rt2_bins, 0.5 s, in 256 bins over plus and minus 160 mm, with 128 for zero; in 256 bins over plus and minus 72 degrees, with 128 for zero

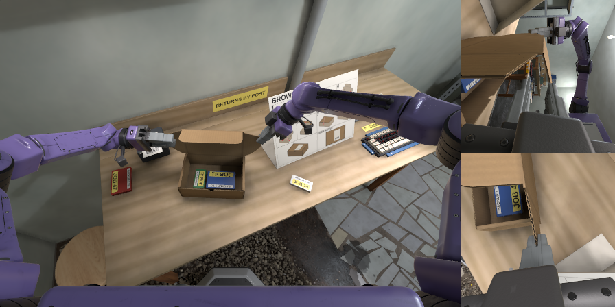R 573 -107 942, 0 50 -87, 100 -2 -1, 2. L 539 199 975, -4 -100 -4, -21 -3 98, 24. Base. Head 0 55. Camera 122 1 1496, 57 0 -82, 0 -100 0

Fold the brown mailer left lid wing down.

0 128 128 128 128 128 128 254 134 159 136 187 75 71 174 128 128 128 128 128
